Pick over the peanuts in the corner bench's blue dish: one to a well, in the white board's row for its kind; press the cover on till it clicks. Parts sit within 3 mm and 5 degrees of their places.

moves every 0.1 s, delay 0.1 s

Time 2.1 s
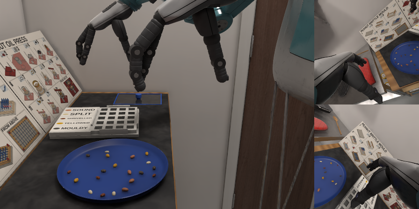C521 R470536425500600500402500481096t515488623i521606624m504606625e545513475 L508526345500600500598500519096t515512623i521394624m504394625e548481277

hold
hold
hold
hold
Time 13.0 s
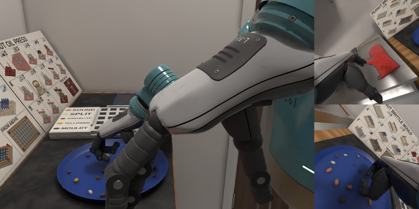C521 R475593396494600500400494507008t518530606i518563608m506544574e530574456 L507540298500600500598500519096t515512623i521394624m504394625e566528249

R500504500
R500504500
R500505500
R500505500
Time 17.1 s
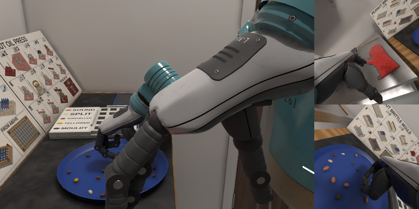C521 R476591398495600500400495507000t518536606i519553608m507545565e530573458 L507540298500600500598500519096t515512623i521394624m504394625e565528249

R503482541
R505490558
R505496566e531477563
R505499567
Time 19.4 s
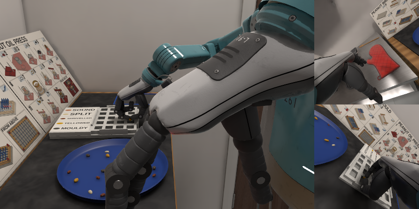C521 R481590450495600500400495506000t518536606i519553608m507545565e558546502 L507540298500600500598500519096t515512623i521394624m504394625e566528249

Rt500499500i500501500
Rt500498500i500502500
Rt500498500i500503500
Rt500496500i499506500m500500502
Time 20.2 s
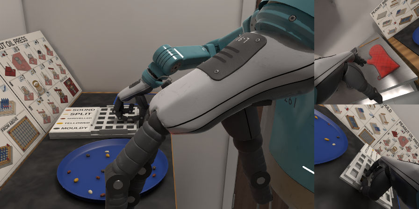C521 R481590450495600500400495506004t518533606i518560608m507544569e558547502 L507540298500600500598500519096t515512623i521394624m504394625e566528249

R500492499
R498488493500497501500m500500502
R495487483500492500500m500500502
R490491468500484500500m500500502
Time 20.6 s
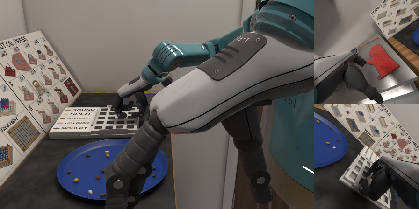C521 R480587448495600500400495503005t518533606i518561608m507544570e557546502 L507540298500600500598500519096t515512623i521394624m504394625e566528249

R486494455500477500500m500500502
R485497448500474500500t500501500m500500502
R485499446500474500500m500500502
R485502446499474500500m500500502
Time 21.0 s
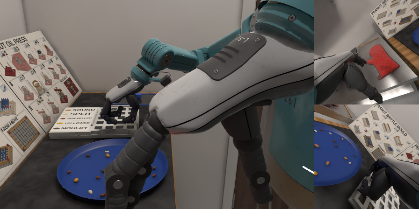C521 R474585429495600499405495470004t518533606i518561608m507544573e546553494 L507540298500600500598500519096t515512623i521394624m504394625e565528249

R486505449499474500500
R489514461499480500500
R493521475499488501500
R497516489499494501500
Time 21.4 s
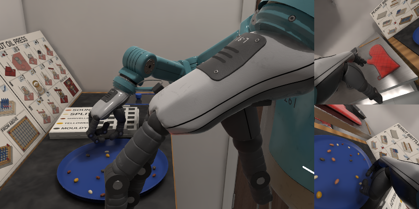C521 R469588410496600497419495441004t518534606i518561608m507543574e534560481 L507540298500600500598500519096t515512623i521394624m504394625e565528249

hold
R501501500500500500500
hold
R500501500
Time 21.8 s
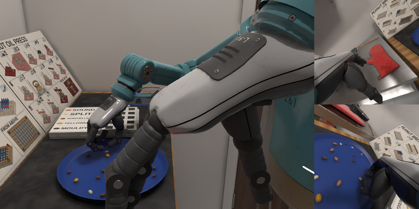C521 R468591408496600497421495439004t518534606i518561608m507543574e534562480 L507540298500600500598500519096t515512623i521394624m504394625e566528249

hold
hold
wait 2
R502507497500497500500
R504514495500495500500
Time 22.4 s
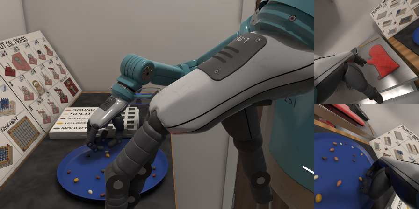C521 R468591408496600497421495439004t518534606i518561608m507543574e534562479 L507540298500600500598500519096t515512623i521394624m504394625e566528249

R503513496500496500500
R501507498
hold
hold
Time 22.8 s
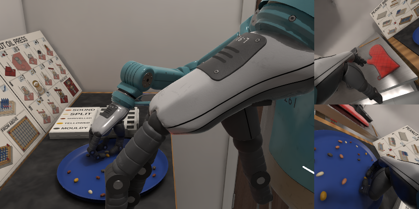C521 R469596407496600497424495435004t518534606i518561608m507543574e535563479 L507540298500600500598500519096t515512623i521394624m504394625e566528249

R500500501t500502500i500497500
Rt500504500i501495500
hold
Ri501495500
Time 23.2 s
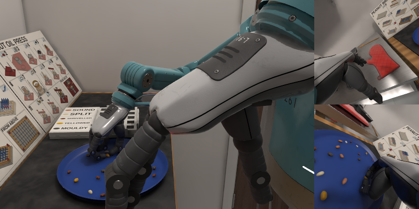C521 R469596407496600497424495435001t518535606i518559608m507543574e535563479 L507540298500600500598500519096t515512623i521394624m504394625e566528249

Ri500495500
Rt500498500i500499500
Rt500500498i500498498m500500498
Rt501502498m500500497
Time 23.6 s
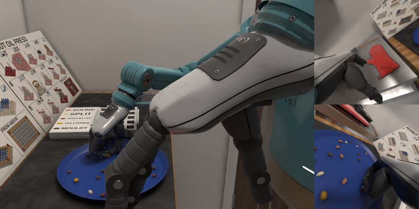C521 R469596407496600497424495435000t517536606i519555608m507543574e535563479 L507540298500600500598500519096t515512623i521394624m504394625e566528249

Rt501504498i501497498m500500497
R500498500m500500497
R500496500t500503499m500500497
R499494501i500497499m500500497
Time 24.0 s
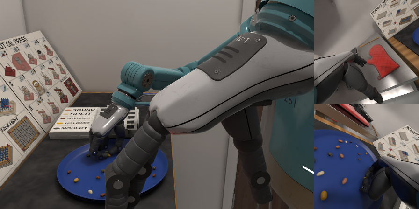C521 R469596407496600497424495435000t518536605i519554607m507544571e535563479 L507540298500600500598500519096t515512623i521394624m504394625e566528249

R498492502m500500497
R498491503m500500497
R498491503
R499494502m500501498
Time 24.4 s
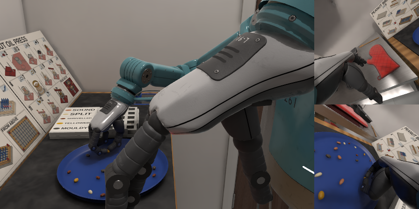C521 R469593408496600497424495435000t518536605i519554608m507544567e534562480 L507540298500600500598500519096t515512623i521394624m504394625e566528249

hold
hold
R500500500
R500498501
R500489508
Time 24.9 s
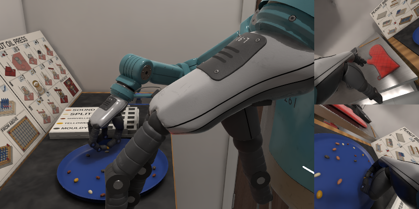C521 R469591408496600497424495435000t518536606i519554608m507545565e534561480 L507540298500600500598500519096t515512623i521394624m504394625e566528249

R501480517
R503482532
R504491545
R504497551
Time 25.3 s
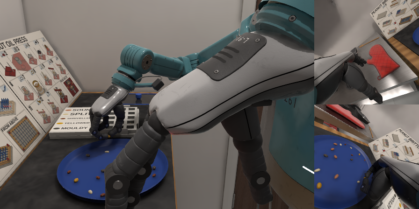C521 R469585416496600497424495435000t518536605i519554608m507545565e536556486 L507540298500600500598500519096t515512623i521394624m504394625e566528249

R505500552
R505502552500500499500
R504504550
R503509538
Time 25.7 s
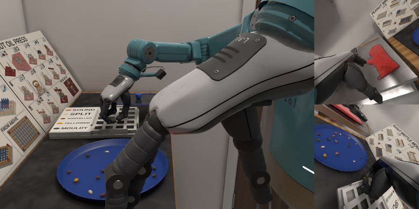C521 R472585438496600497424495435000t518536605i519554608m507545565e547543500 L507540298500600500598500519096t515512623i521394624m504394625e566528249

R502513524
R501510512
hold
hold
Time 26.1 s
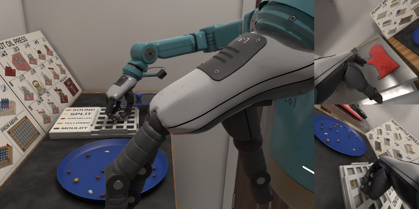C521 R473589449496600496424495435000t518536605i519554608m507545565e553535505 L507540298500600500598500519096t515512623i521394624m504394625e566528249

hold
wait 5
R500505500
R500509500t500502500
R500507500t500501500i500499500
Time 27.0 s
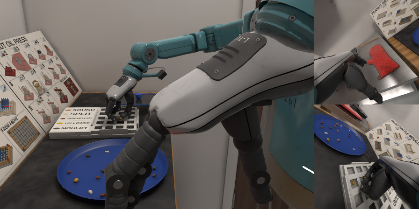C521 R473590449496600497424495435000t518536605i519554608m507545565e553535505 L507540298500600500598500519096t515512623i521394624m504394625e566528249

Rt500499500i500501500
Rt500498500i500502500
Rt500497500i500503500
Rt500497500i499506500m500499502
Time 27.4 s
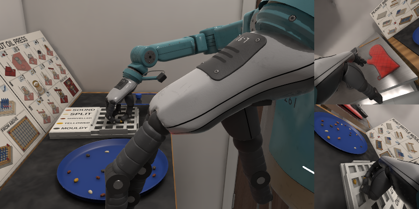C521 R473591449496600497424495435000t518536606i519555608m507545565e553536504 L507540298500600500598500519096t515512623i521394624m504394625e566528249

Rt500499500m500499505
Rm500500506
R500499500i500501500m499500506
R500495500m499499503
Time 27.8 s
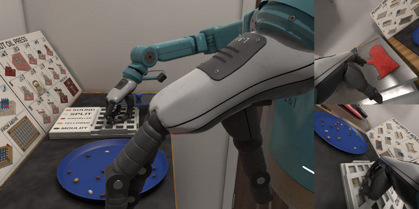C521 R473591449496600497424495435004t518534606i518561608m507544569e553536504 L507540298500600500598500519096t515512623i521394624m504394625e566528249

R500489499m500500502
R497486493500499500500m500500502
R493486483500497500500t500500501
R486491468500495500500
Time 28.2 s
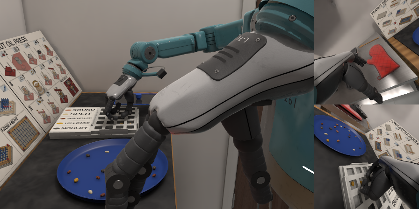C521 R472587448496600497425495434004t517534606i518561608m506543573e552536504 L507540298500600500598500519096t515512623i521394624m504394625e566528249

R481495455500493500500
R479497449500491500500
R479498447500491501500
R479501447500491501500
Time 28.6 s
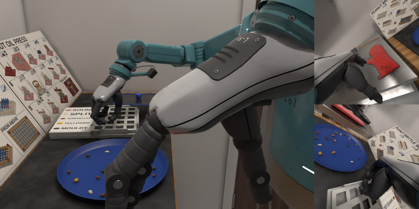C521 R465585431497600496432495427004t518534607i518561608m506543574e539550493 L507540298500600500598500519096t515512623i521394624m504394625e565528249

R479505450500492500500
R484514462500494500500
R490521476499496501500
R496516489499498501500
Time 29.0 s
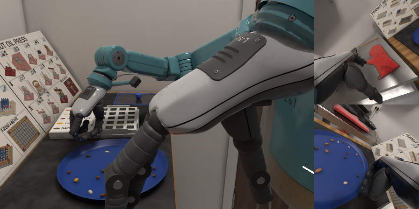C521 R456587411498600496440496420004t518534607i518561608m506543574e525557476 L507540297500600500598500519096t515512623i521394624m504394625e565528249

hold
hold
hold
hold
R500500500
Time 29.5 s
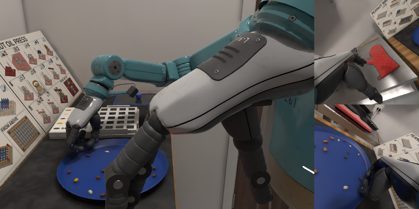C521 R455591409497600496442495419004t518534607i518561608m506543574e525559473 L507540298500600500598500519096t515512623i521394624m504394625e566528249

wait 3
R503507498500503500500
R505514496500505500500
R504513497
R501507498
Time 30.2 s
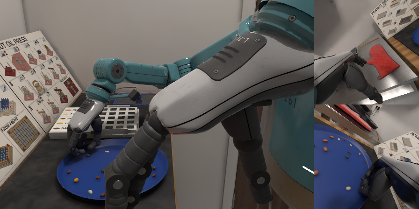C521 R456594408497600496439495421004t518534607i518561608m506543574e526560473 L507540298500600500598500519096t515512623i521394624m504394625e566528249

hold
R500502500
Rt500502500i500497500
Rt500504500i500495500
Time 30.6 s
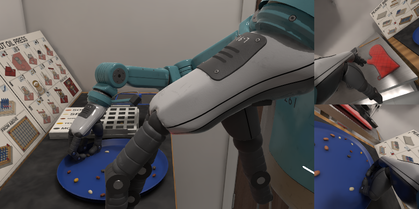C521 R457596407497600496438494421004t518534607i518561608m506543574e527561473 L507540298500600500598500519096t515512623i521394624m504394625e566528249

Ri501495500
Ri501495500
Ri501495500
Rt500498499i500499499
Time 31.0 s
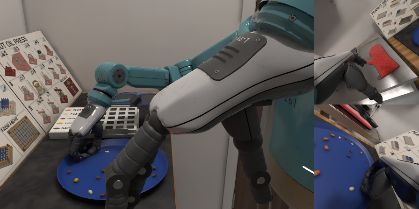C521 R457596407497600496438495421000t518537606i519556608m506543574e527561473 L507540298500600500598500519096t515512623i521394624m504394625e566528249

Rt500500498i500498498m500500498
Rt501501498m500500497
R500500500t500503499i500497499m500500497
R500498500m500500497
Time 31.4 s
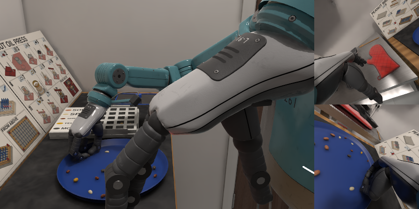C521 R457596407497600496438495421000t518536605i519555607m506543572e527561473 L507540298500600500598500519096t515512623i521394624m504394625e566528249

R500495500t500503499m500500497
R499493501m500500497
R498492502t501504499i501497499m500500497
R497491503m500500497
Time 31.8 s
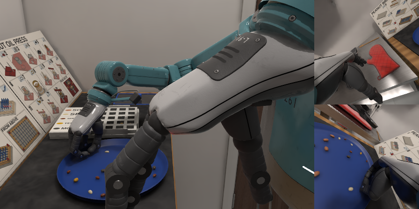C521 R457595407497600496438495421000t517537606i519554608m506544569e527560473 L507540298500600500598500519096t515512623i521394624m504394625e566528249

R497491503m500500497
R498494502
hold
hold
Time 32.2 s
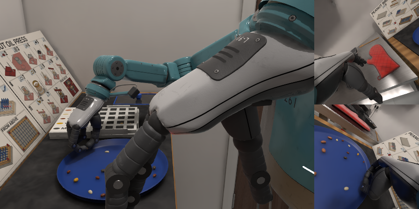C521 R456591408497600496438494421000t518537606i519554608m506544565e526559474 L507540298500600500598500519096t515512623i521394624m504394625e566528249

hold
R504489506
R510479514
R520481526
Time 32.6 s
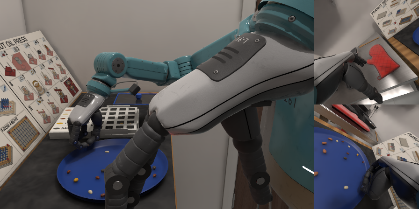C521 R457588410497600496438494421000t518537606i519554608m506544565e526558475 L507540298500600500598500519096t515512623i521394624m504394625e566528249

R528491535
R531497540
R531500541
R531503542
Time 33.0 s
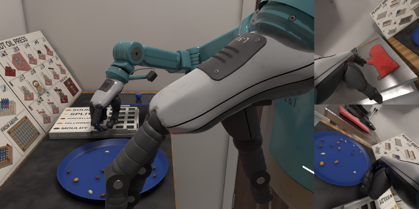C521 R468584425496600496438494422000t518537606i519554608m506544565e536553489 L507540298500600500598500519096t515512623i521394624m504394625e566528249

R530505540
R524509529
R515513518
R506510509
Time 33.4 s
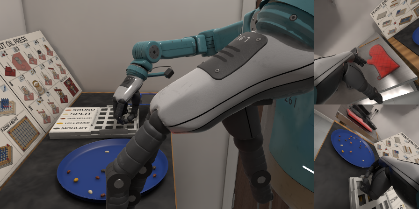C521 R480587439496600496438494421000t518537606i519554608m506544565e551538503 L507540298500600500598500519096t515512623i521394624m504394625e566528249

hold
hold
hold
hold
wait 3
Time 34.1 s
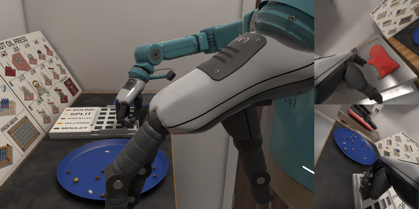C521 R481589440497600496438495421000t518537606i519554608m506544565e553536505 L507540298500600500598500519096t515512623i521394624m504394625e566528249

hold
R500503500
R501506500t501502499i500498499m500501499
R501505501t500501500i500499500m500501500
R500502500t500499500i500501500m500499500
Rt500498500i500502500m500499501
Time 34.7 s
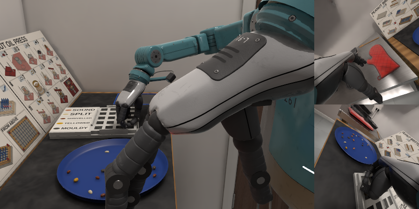C521 R481591440497600496438495421000t518537606i519554608m506544564e553536504 L507540298500600500598500519096t515512623i521394624m504394625e566528249

R500500500t500497500i500503500
Rt500497500i500503500
Rt500497500i500504500
Rt500499500
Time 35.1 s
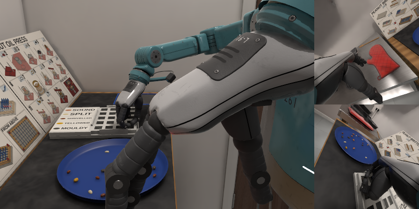C521 R481591440497600496438494421001t518534606i519557608m506543565e553536504 L507540298500600500598500519096t515512623i521394624m504394625e566528249

hold
hold
hold
R500496500
R500491499
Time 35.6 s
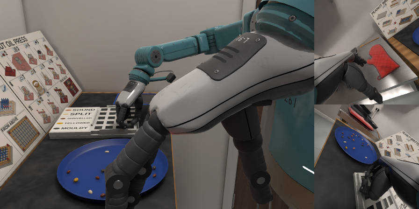C521 R481591440497600496438495421003t518533606i519560608m506543565e553536504 L507540298500600500598500519096t515512623i521394624m504394625e566528249

R500487495501495500500i499501500m500500502
R501487488500488500500m500500505
R501490477500477500500m500500506
R502493468500468500500m500500506
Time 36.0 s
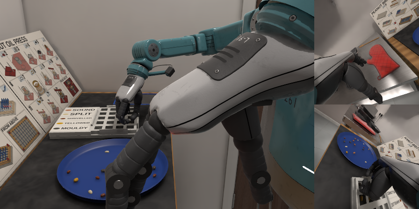C521 R481586437497600496448495415004t518533606i518560608m506543569e552537503 L507540298500600500598500519096t515512623i521394624m504394625e566528249

R503495463500463500500
R503497463500462500500
R503499463500462500500m500500501
R504501463500462499500
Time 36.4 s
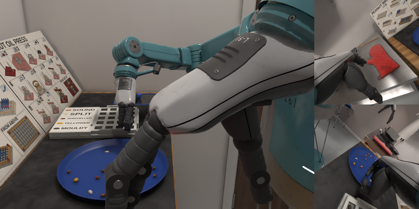C521 R482584422499600495499495400004t518533606i518561608m506543573e537551491 L507540298500600500598500519096t515512623i521394624m504394625e565528249

R504504463500462500500
R503506465500464500500
R502515473501472500500
R502521483501482500500
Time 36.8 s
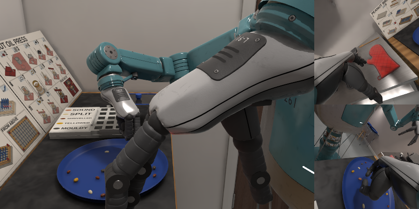C521 R484586407503600495551494414004t518533606i518561608m506543574e522555472 L507540298500600500598500519096t515512623i521394624m504394625e565528249

R502516492500492500500
hold
R500501500
hold
hold
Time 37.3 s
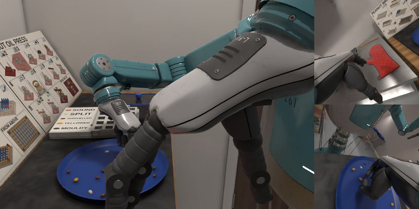C521 R484591403503600496560495420004t518533606i518561608m506543574e519557465 L507540298500600500598500519096t515512623i521394624m504394625e565528249

hold
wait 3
R502508502500497500500
R505514503500494500500
R504513502500495500500
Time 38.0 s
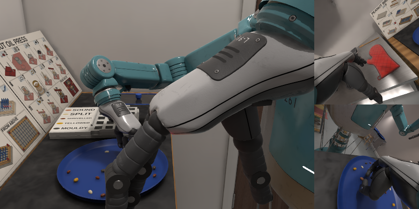C521 R485593404503600496562495422004t518533606i518561608m506543574e519557466 L507540298500600500598500519096t515512623i521394624m504394625e566528249

R502507501
R500503500
R500501500
Rt500502500i500497500
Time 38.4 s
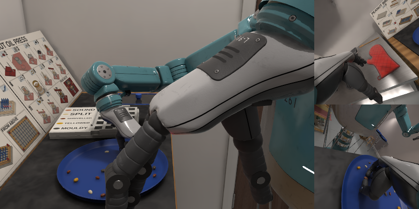C521 R485596404503600496565495424004t518533606i518561608m506543574e520559465 L507540298500600500598500519096t515512623i521394624m504394625e566528249

Rt500504500i500495500
Rt500504500
Ri501495500
Rt500499500
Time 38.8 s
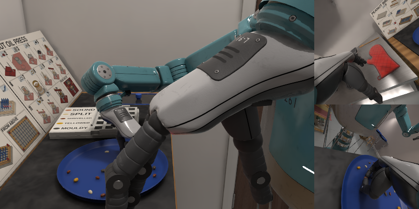C521 R485596404503600496565495424000t518537606i518557608m506543574e520559465 L507540298500600500598500519096t515512623i521394624m504394625e566528249

Rt500499499i500498499
Rt500501498i500498498m500500497
R500499500
R500496500t501504499i501497499m500500497
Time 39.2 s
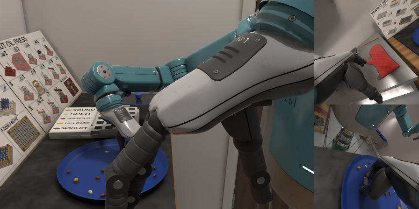C521 R485596404503600496565495424000t518536606i519555607m506543572e520559465 L507540298500600500598500519096t515512623i521394624m504394625e566528249

R498493499m500500497
R497492498m500500497
R497491498t500503499i500496498m500500497
R497491498m500500497
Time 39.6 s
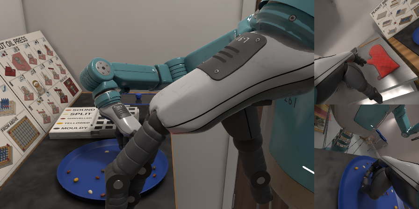C521 R485593404503600496565495424000t518537606i519555608m507543568e519558465 L507540298500600500598500519096t515512623i521394624m504394625e566528249

hold
R499498499
Rm500501498
hold
R500498502
